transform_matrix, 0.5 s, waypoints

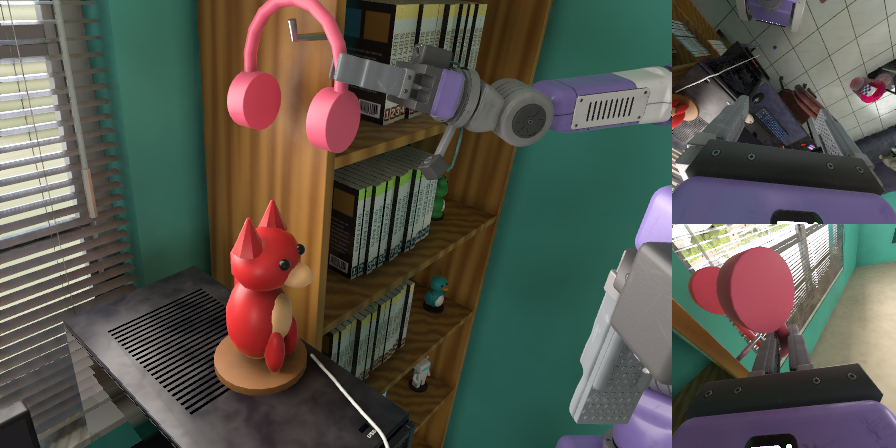R 491 -270 1498, 97 14 20, -17 98 13, 17. L 378 173 1412, 0 0 -100, 0 100 0, 94. Camera 537 298 1600, -8 -88 -46, -100 5 7
right matrix: 0.180 -0.168 0.969 0.491 0.164 0.977 0.139 -0.270 -0.970 0.134 0.203 1.498; gripper: 0.017
left matrix: -1.000 0.000 0.000 0.378 0.000 1.000 0.000 0.173 0.000 0.000 -1.000 1.412; gripper: 0.094

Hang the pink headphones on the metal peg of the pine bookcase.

right matrix: 0.179 -0.169 0.969 0.480 0.164 0.976 0.140 -0.288 -0.970 0.134 0.203 1.472; gripper: 0.000
left matrix: -1.000 0.000 0.000 0.377 0.000 1.000 0.000 0.173 0.000 0.000 -1.000 1.412
